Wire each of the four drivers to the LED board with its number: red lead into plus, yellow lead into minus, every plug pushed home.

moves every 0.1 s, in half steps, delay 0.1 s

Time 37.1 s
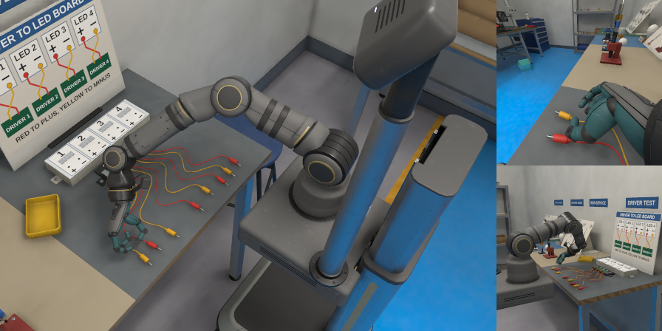C551 R454771400557574464436512424012t514522590i514557591m505537562e509695455

hold
hold
hold
R513516488498502501500
R524532474498504501500
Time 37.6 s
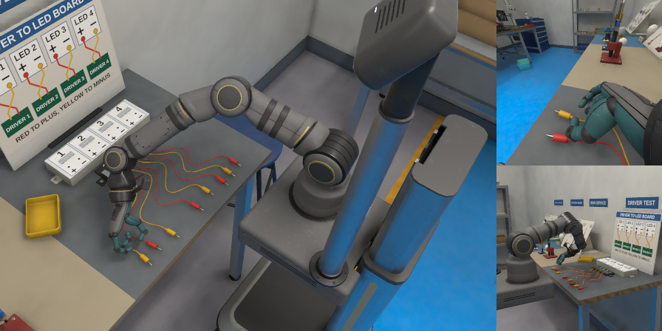C551 R455771399557574464436512424012t514522590i514557591m505537562e509695455

R527540471
R523536479
R514528490500502500500
R507520496
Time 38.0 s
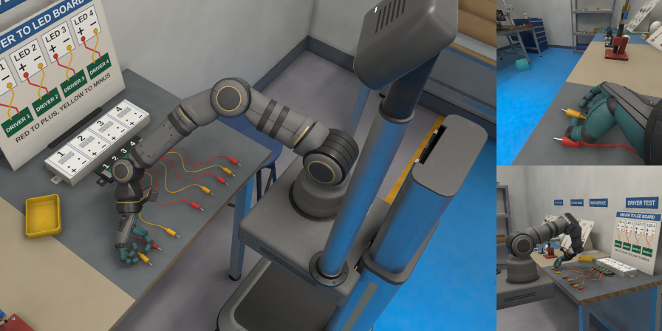C551 R459777395556574462435512425012t514522590i514557591m505537562e508696456

R502512499
Rt499499500
hold
Rt497499501
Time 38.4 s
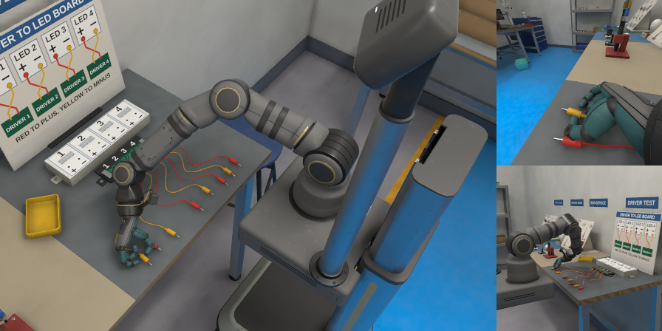C551 R458779395556574463434512426012t516522590i515556591m505537562e508697455

hold
Rt496499501i499501501
R505504503i499502501
R505500503t495499500
R506500505i499502502
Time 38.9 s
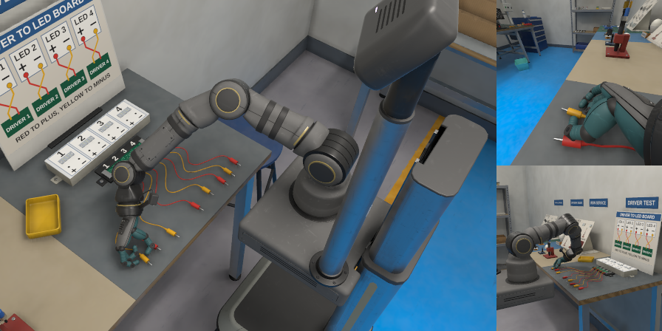C551 R459778395556574463434512426012t516522591i514557591m505537562e508697455

R505500503
Rt499505500i501495500
Rt500505500i501494499
Ri501494499
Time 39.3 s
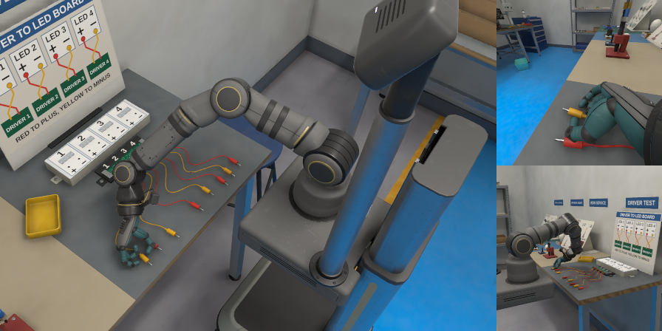C551 R459778395556574463434512426011t515523591i514556592m505537562e508697456

Ri501494500
Ri501495500
Rt500501500i500495500
Rt500502500i500495500
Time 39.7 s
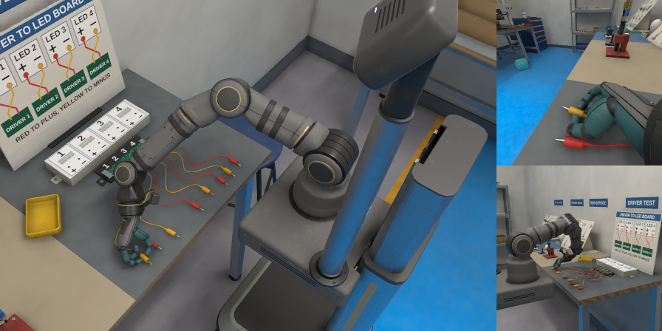C551 R459779395556574462434512426004t515527591i516549592m505537562e508697456

Rt500498499i500499499
Rt500501498i500498498m500500499
Rt501503498i501497497m500500497
R501496502
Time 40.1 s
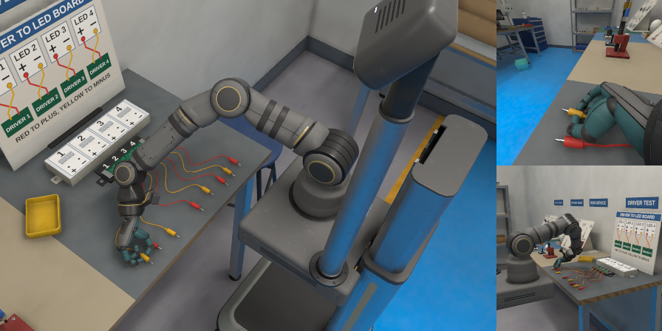C551 R459779395556574462434512426004t514526590i515548591m505537562e508697456

R501488502m500500497
R501478502t500503499i500497499m500500497
R501468502
R501468502m500500497
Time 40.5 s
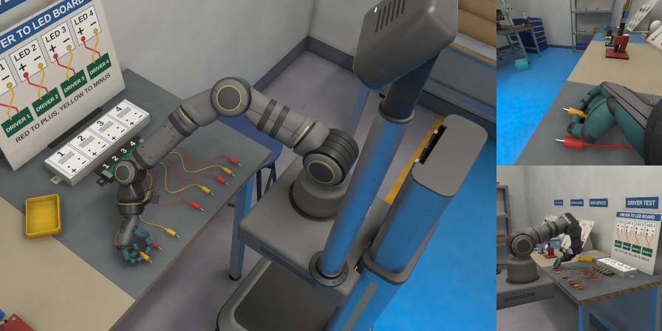C551 R459776395556574462434512426002t515527590i516547591m505537558e509695456

Rt500504499i501496499
hold
Rm500500498
hold
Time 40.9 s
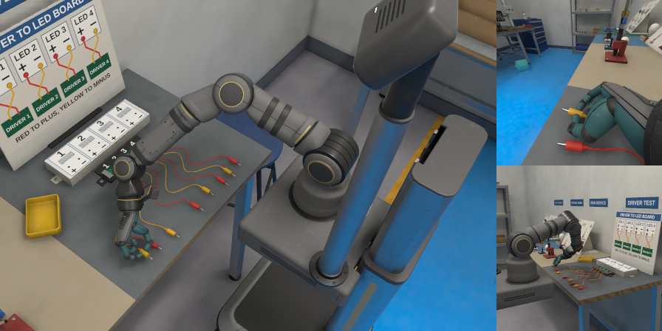C551 R459773395556574462434512426002t514527590i516547592m505537556e510693456

hold
R501486502504496507500t501506498i501494497m500501499
R499472502508492514500m500501499
R490454507516488525500t501507497i501493497
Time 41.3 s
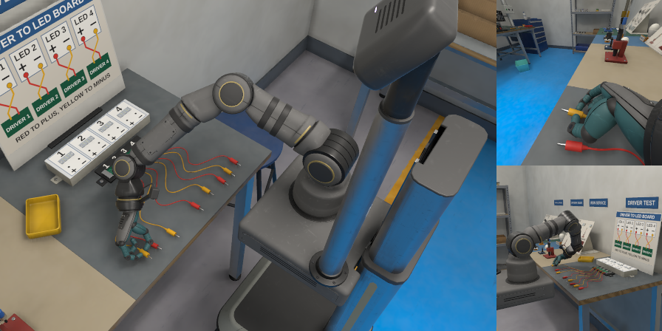C551 R459772395555575464435511425002t514527590i516547592m505537554e510691456

R480444516520484532500m500500499
R463434530521484537500
R450430544522482539500t501506498i500494497
R441432555522484539500t501504499i500496498
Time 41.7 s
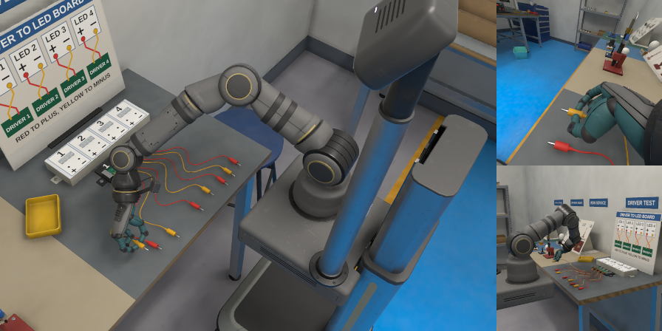C551 R454763399542588477440508421002t515527590i516546592m505538553e514682454

R436436560522484539500i500497498m500500501
R434444565521484542500m500500502
R433450570521484542500
R434456574519484542500
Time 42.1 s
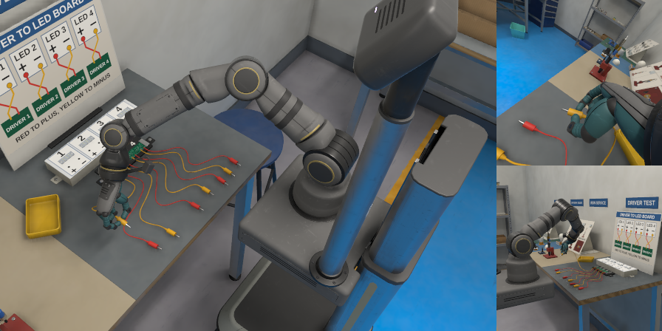C551 R443753409521597492446505416002t515527591i516547592m505538554e516678453

R435460577518484541500t500504498
R436464581517484543500i500496498
R438470585517486543500
R438474587515486544500
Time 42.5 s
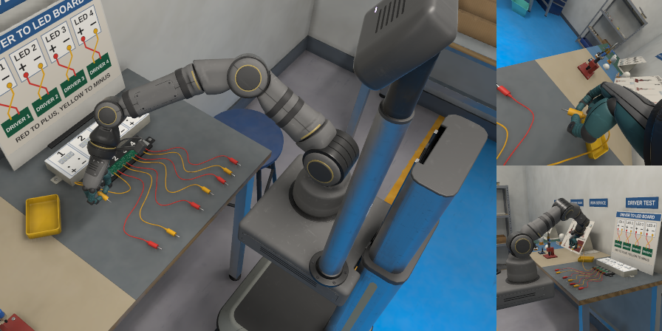C551 R430747423497600504453502412002t515527591i515547592m506538555e517679456

R439478589515488544500
R441482590513488544500i501495498
R444488594513488544500
R447494597511488545500t501505498m500500499
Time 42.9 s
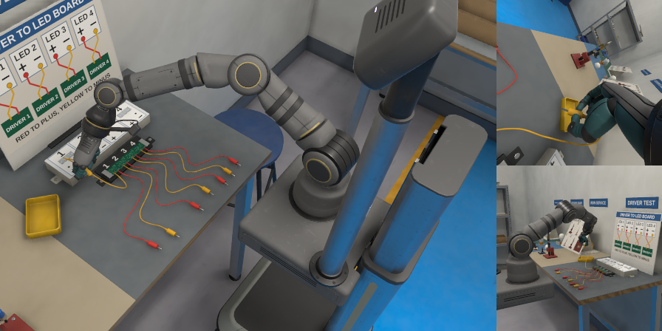C551 R419743438471595511461498408002t515527591i515547592m506538555e517683461

R450504598511488545500i501495497
R454516599509488545500t501506498
R459530595509490545500m500500499
R471542579507490546500t500506497
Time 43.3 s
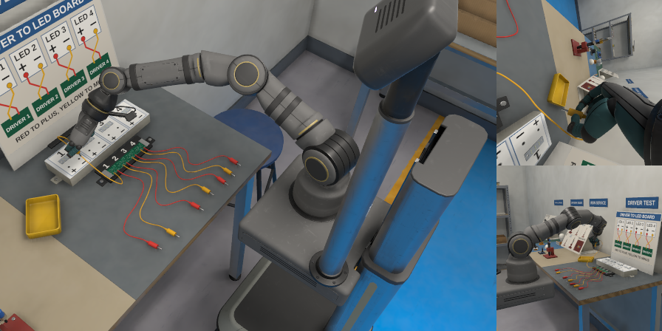C551 R410744455446583513468495405002t515527591i516546592m506538554e518693468

R482548558507490546500i501494496m500500499
R493544533506492540500t500507497
R499536517505494532500t501507497
R500522508504496520500
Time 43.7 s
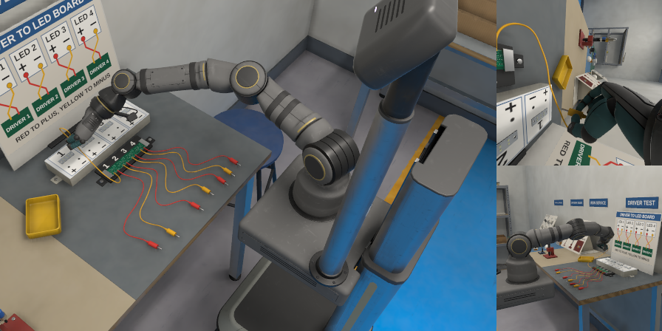C551 R406751464427567513475491403002t514527591i515546592m506538553e521704475

Rt501506498i501494497
Rt501504498i501496498
Ri501497498m500500501
R502498499m500500502
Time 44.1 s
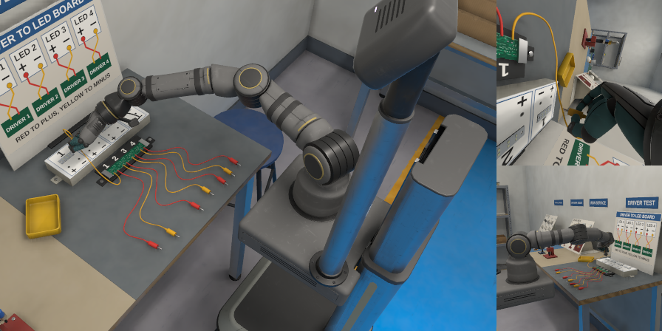C551 R406753465423562512477491403002t515527591i516546592m506538553e522707477

hold
Rt500503499i500496498m500500502
hold
Rt500504499
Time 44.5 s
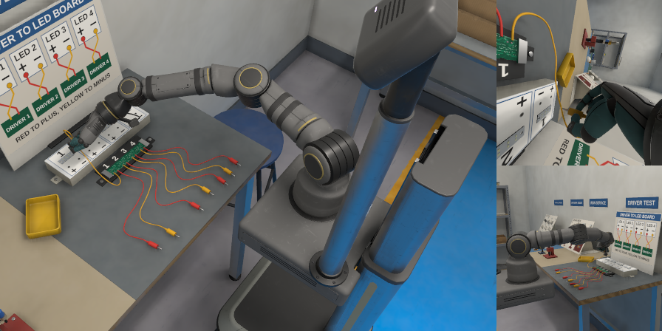C551 R406753464423562512477491403002t515527590i515547592m506537555e522707477

hold
hold
Rt500504498m500500499
Ri501495498
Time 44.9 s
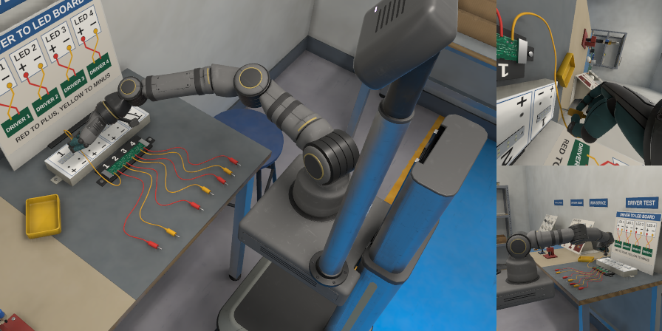C551 R406753464423562512477491403002t515527591i515547592m506537556e522706477

hold
hold
R500512500t501505498i501495497
R502524499502500501500m500500499
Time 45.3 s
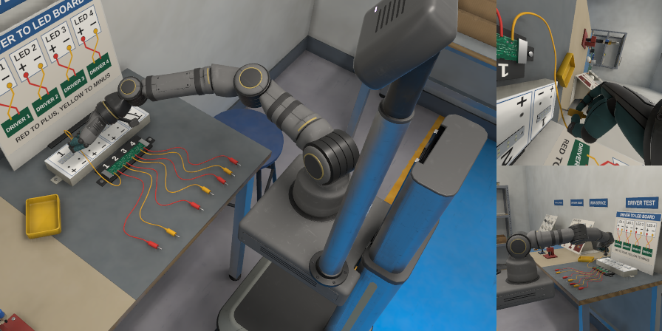C551 R406753464423562512477491403002t514527591i516546592m506537555e522706477

R502534501504500501500
R502534501506500500500
Rm500500499
R501512502
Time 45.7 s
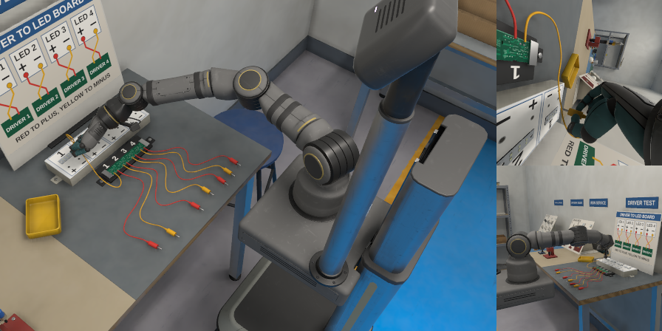C551 R406758465422562514477494403002t515527591i516546592m506537554e522709477

hold
hold
R502498499
hold
hold
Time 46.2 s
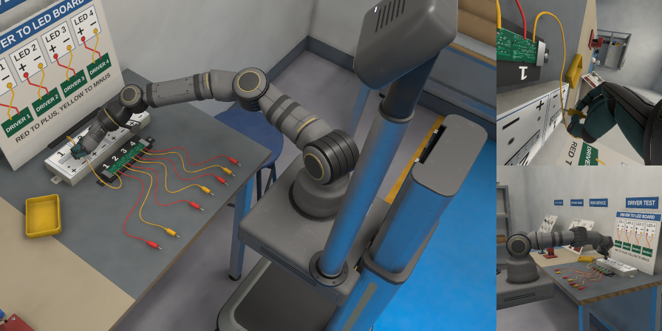C551 R406759465423562514477494403002t515527591i516546592m506537553e522709477

hold
R500508500502500499500
R500518500
R500522500
R501518502
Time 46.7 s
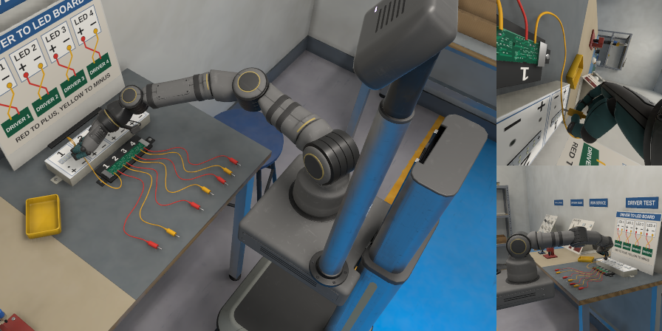C551 R406761464423562515477495403002t515527591i516546592m506537553e521711476

R501514502
R500512500
hold
hold
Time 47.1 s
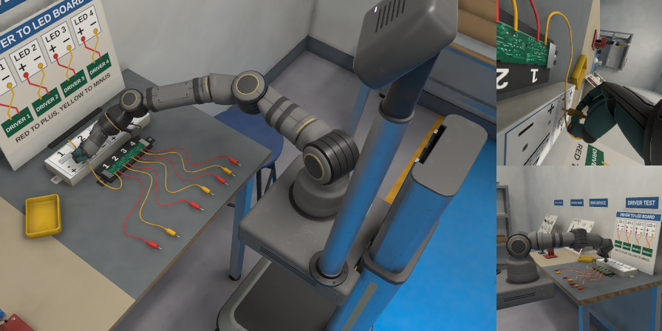C551 R406764465423562515477495403002t515527591i516546592m506537553e521712476

hold
R501502502t500507497i501493496
R501504504t501513494i502488493m500500501
R501510504t502519489i504483487
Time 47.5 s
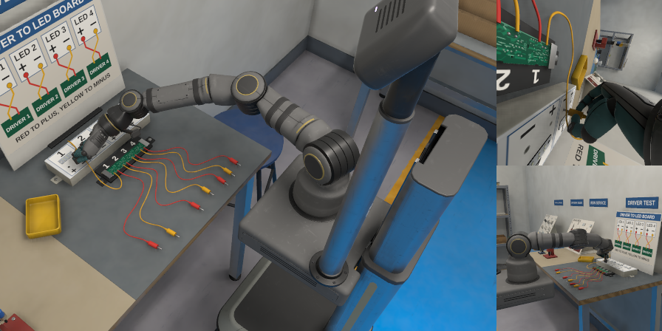C551 R406764465423562515477495403002t514527591i515546592m506537553e521712476

R501514504t504522487i505481485
R499518504t504522486i505479483m500500499
R500518506
R499518504
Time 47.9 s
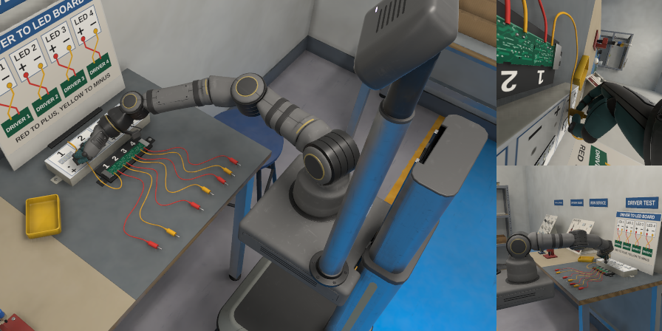C551 R406766465423562515477495403001t514528590i515547592m506537553e521714476

R500520506
R500522506
R500522506
R500518506502502499500
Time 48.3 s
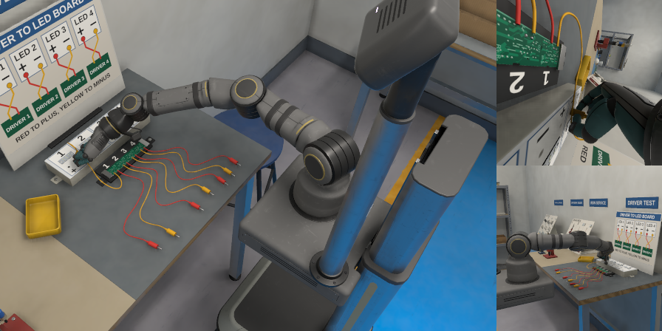C551 R406768465423562515478495403001t513529590i515547593m506537553e520715476

R500518506
R500520506
hold
hold
R501508502t505519488i505480484
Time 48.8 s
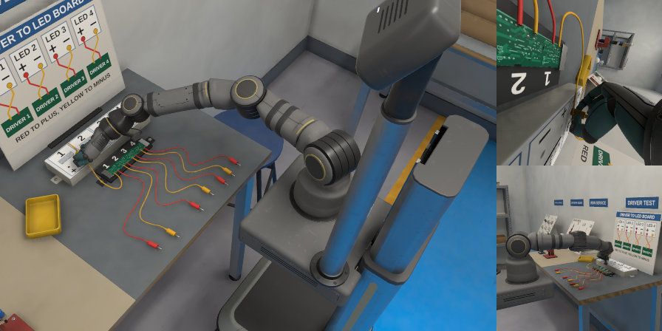C551 R406768465423561516477495403001t512529590i515548593m506537553e520715475

R500498500t504515492i504483488m500501499
R500494500t504511494i503487491
R500490500t503508496i502490493
Rt503506497i502492495
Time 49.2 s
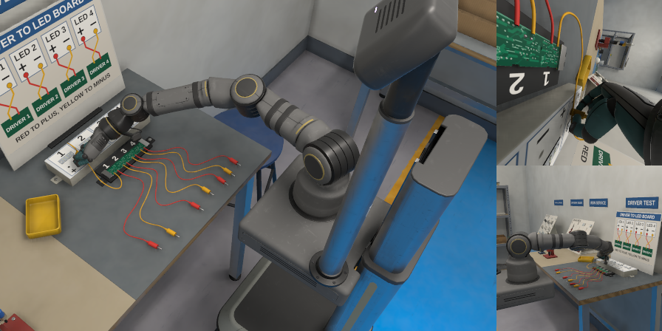C551 R406767465423562516477496403002t514528590i516547593m506538552e520714476

Rt501504498i501495497
Rt500503499i499496498m500499502
Rm500499503
Ri500496498
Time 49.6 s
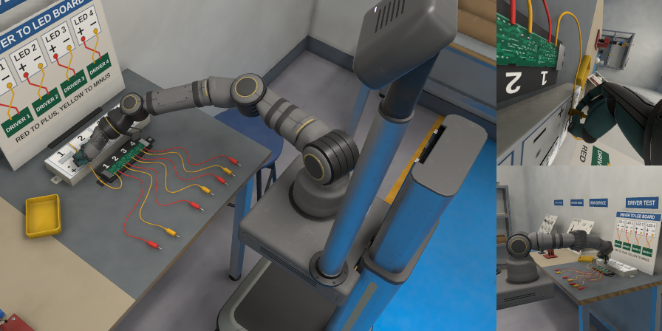C551 R406767465423562516477496403002t514527591i515547593m506537554e521714476

hold
Rt500502499i500498499
R501496502t500501500i500499500m500500499
Rt500499500i500501500
Rt500498500i500502500
Rt500497499i500502499
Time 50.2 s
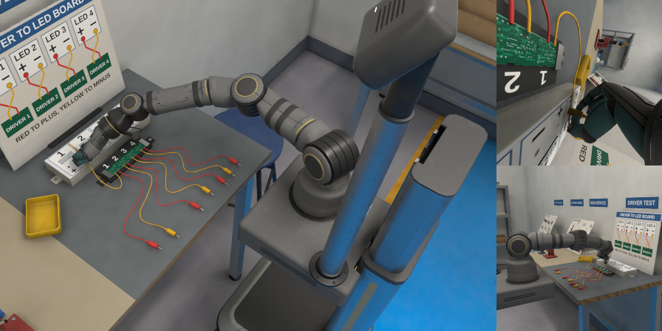C551 R406766465423562516477496403004t514526591i515549593m506537554e521714476

Rt500497499i500503499
Rt500495500i499508499m500499503
Rt500498500i499506499m500500505
Rm500499506
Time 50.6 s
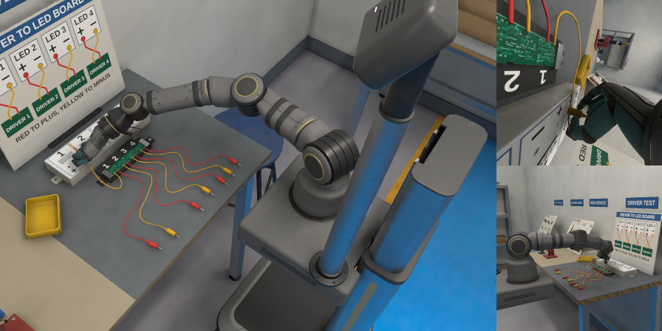C551 R406766465423562516477496403010t514523590i515554592m506537555e521714476

Rt500501500m500500505
R502498499m500500504
hold
R504492499499500496500
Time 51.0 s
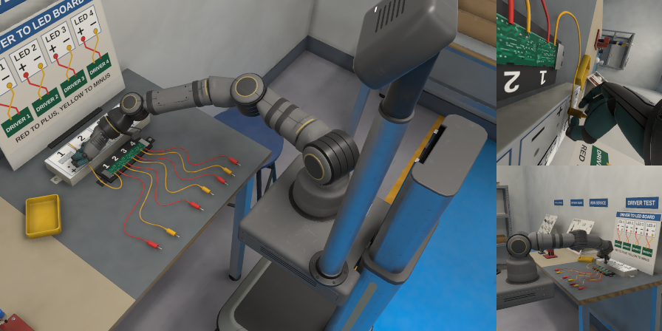C551 R406766465423562516477496403010t514523590i514556591m506537561e521713476

R508486500497500488500
R515476494495502476500
R525466486492504467500
R534454475491504461500
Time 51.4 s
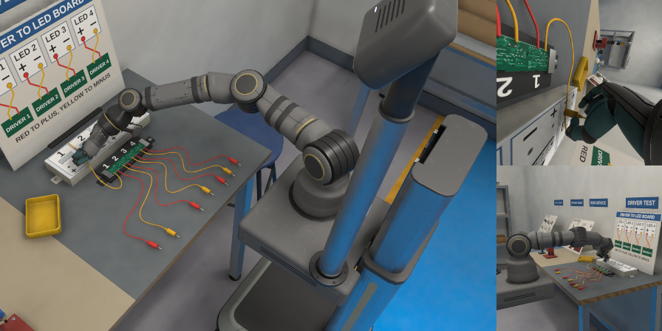C551 R408763464430570515475496403011t514523590i514556591m506537562e520707475

R548450463489506457500
R555450454489506455500
R561456445489506455500
R561464438489506455500
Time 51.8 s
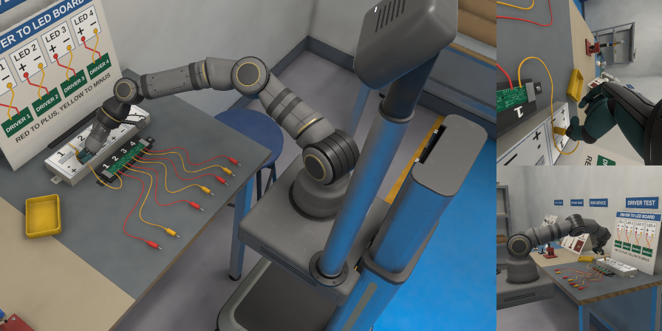C551 R417756456451586512471496404011t514523590i514556591m506537562e520693471

R560472434487506456500
R557478431486506454500
R556484429485506455500
R556490427485506456500
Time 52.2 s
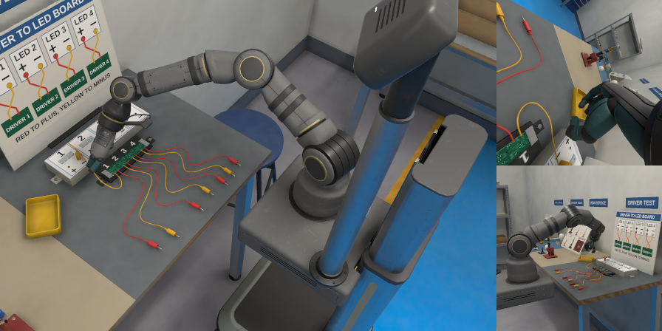C551 R428752444475597506467497406011t514523590i514556591m506537562e521685466

R556496427485506456500
R556502427485506456500
R554508428485504456500
R554514428483506457500
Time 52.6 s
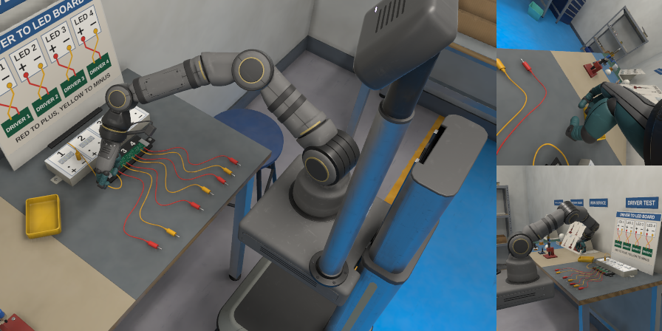C551 R438752431501600498463498407011t514523590i514556591m506537562e519682462

R552520428483506457500
R552528428483506457500
R549536431483506457500
R548546436482506459500
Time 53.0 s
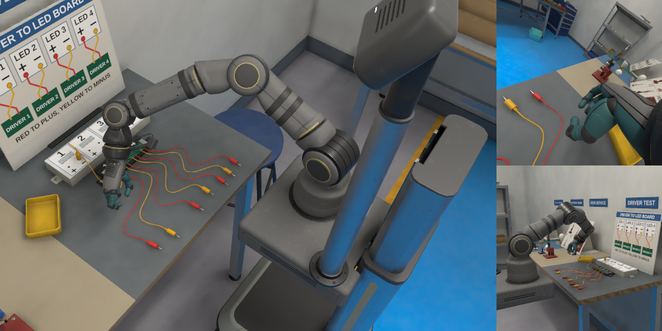C551 R448757419526596488459499409011t514523590i514556591m506537562e516684459

R543554441482506459500
R538560453482508459500
R528560467479508458500
R517552480480506462500
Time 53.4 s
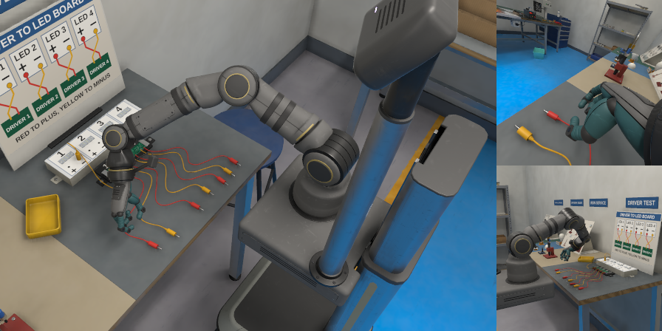C551 R455766409547585476455500411010t514523590i514556591m506537562e511693458

R510540491485506469500
R505526496489504478500
R504514499
hold
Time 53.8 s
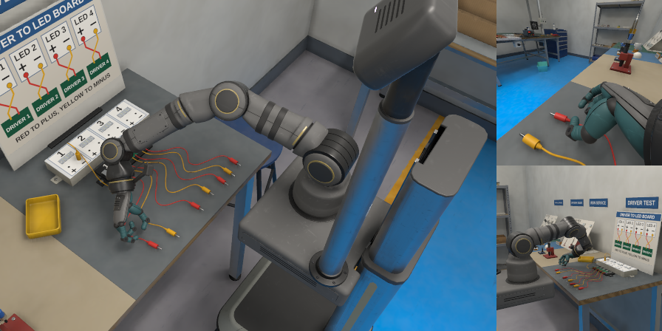C551 R456772408559575468452500412010t514523590i514556591m506537562e508702457

hold
hold
R520510496500498500500
R538524489
R542534486
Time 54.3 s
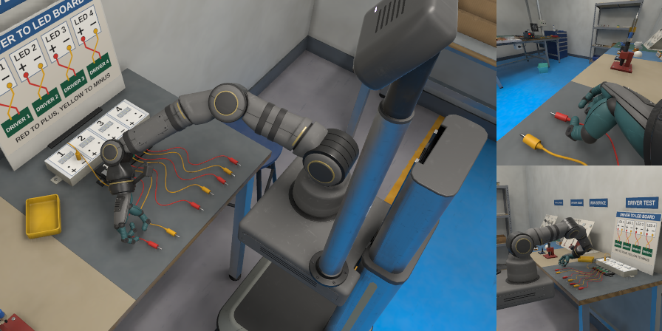C551 R458773407559574469453500412010t514523590i514556591m506537562e508701458

R532532488
R517526495
R508518498
hold
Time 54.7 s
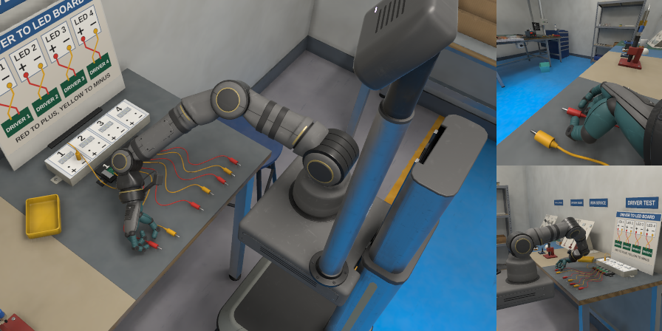C551 R463778405559574469453500412010t514523590i514556591m506537562e509702459

hold
Rm499500501
R502500501t500502500i500497500
Rt500505500i500495500
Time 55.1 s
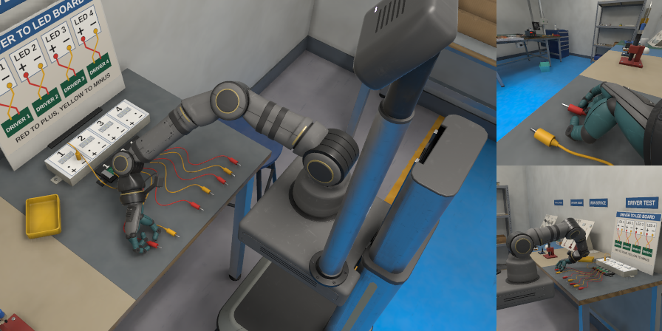C551 R463779405559574469453500412010t514523590i514556591m505537562e509702459

hold
Ri500495500
Ri501495500
Ri500499500
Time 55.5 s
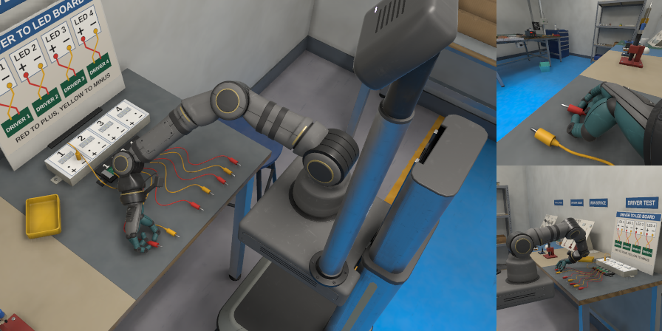C551 R463779405559574469453500412004t515528590i515551592m505536562e509702459

Rt500501500i500501500
Rt500499500i500497499
Rt501502499i501494498m501500498
Rm501500497
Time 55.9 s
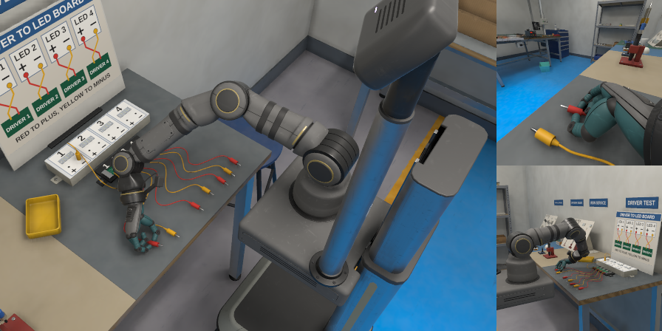C551 R463779405559574469453500412003t515528590i515551592m505536562e509702459

hold
R501492502t500502499i500497499m500500497
R501484502m500500497
R501472502
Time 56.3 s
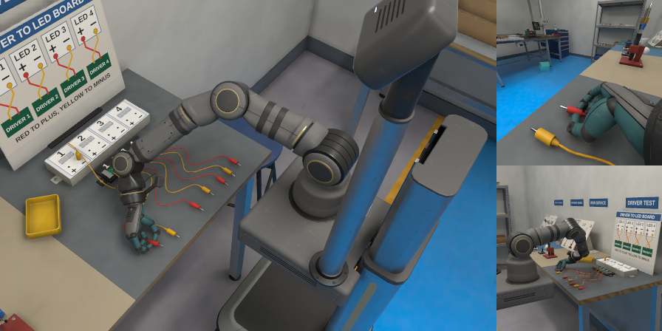C551 R463779405559574469453500412002t515527590i515548591m506537559e509702459

R500466500t500502499
R500472500
hold
hold
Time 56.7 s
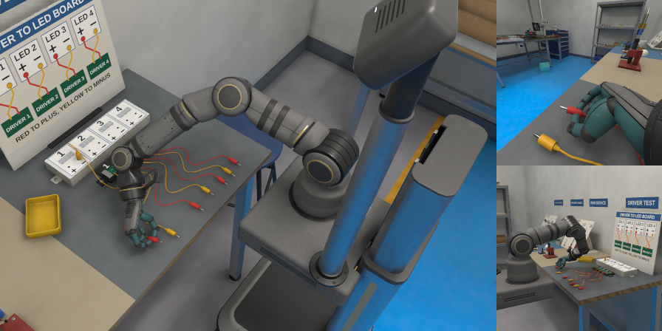C551 R463774405559574469453500412003t515527590i515548591m506536557e510699459

R501496502
hold
hold
hold
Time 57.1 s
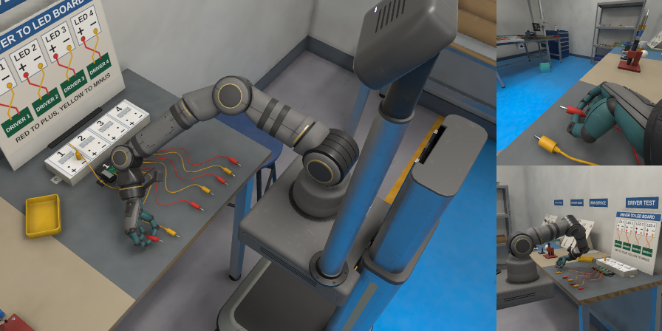C551 R463774405559574469453500412003t515527590i515548591m506536557e510699460

R501488502502502508500
R499476502506504515500
R493460506512508526500
R485448513516512533500t500503499
